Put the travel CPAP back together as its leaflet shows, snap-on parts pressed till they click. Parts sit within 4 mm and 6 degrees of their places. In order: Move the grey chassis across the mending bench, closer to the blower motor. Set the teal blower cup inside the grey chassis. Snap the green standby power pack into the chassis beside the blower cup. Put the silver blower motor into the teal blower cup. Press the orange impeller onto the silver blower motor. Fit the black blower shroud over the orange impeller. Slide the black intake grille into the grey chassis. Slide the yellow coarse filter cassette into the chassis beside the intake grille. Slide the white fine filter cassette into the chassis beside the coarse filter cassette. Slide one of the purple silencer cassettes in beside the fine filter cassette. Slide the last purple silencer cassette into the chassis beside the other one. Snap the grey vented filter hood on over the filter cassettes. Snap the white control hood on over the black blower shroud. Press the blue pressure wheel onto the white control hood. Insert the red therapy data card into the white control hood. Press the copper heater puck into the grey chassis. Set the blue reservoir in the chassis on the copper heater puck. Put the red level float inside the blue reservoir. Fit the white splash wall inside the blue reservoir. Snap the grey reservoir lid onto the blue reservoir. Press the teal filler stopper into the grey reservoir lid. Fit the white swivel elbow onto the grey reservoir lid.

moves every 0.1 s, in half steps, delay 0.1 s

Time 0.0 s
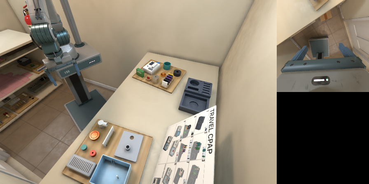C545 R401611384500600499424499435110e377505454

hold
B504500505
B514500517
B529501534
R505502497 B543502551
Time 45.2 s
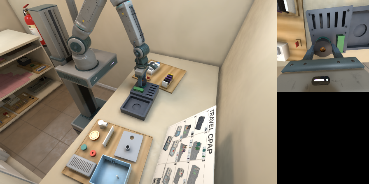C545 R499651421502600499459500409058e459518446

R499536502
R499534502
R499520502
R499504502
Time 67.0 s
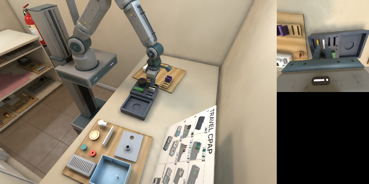C545 R515645408500600499458499409015e463522443

R588520594500512500500
R594540600500514500500
R592540599500512500500
R591542597500512500500e557566556
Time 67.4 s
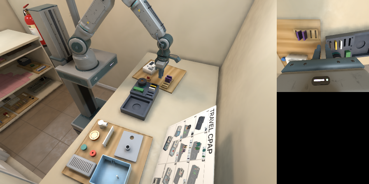C545 R532641425500600499451499413015e469527452

R580542583501510498500e549564547
R556542560501508498500e539554532
R530532532
R511518512
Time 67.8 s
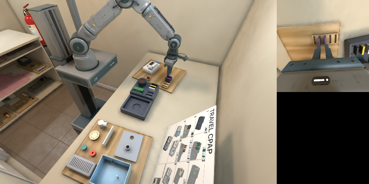C545 R547649440500600498446498416015e479539462

hold
hold
hold
hold
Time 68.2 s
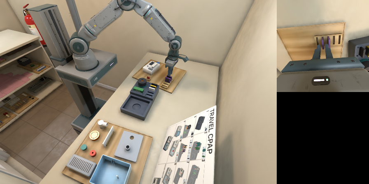C545 R549652443500600499445499417015e481541462

hold
R500514500
R500530500
R500540500
R501538498
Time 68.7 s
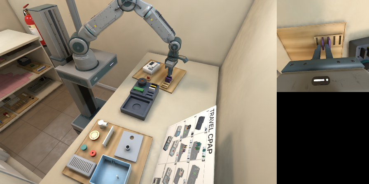C545 R549655443500600499445499417015e482543462

R501522498
R501510498502500501492
R500500500
hold
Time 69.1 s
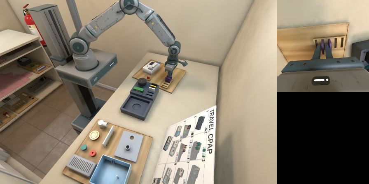C545 R549660443500600499445499416009e484546461

hold
R499494502
R500474500
R499446498
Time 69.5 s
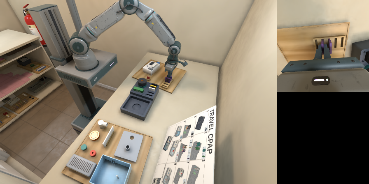C545 R549660443500600500445500416006e483546461

R493416490
R481400478500498500500
R456418450500494500500
R431452422500492500500
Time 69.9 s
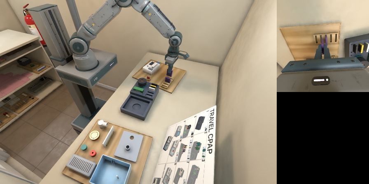C545 R547642440500600499446500416006e478537461

R417478405500490500500
R414486402500490500500
R413488404500490500500e460462457
R415492405499490502500
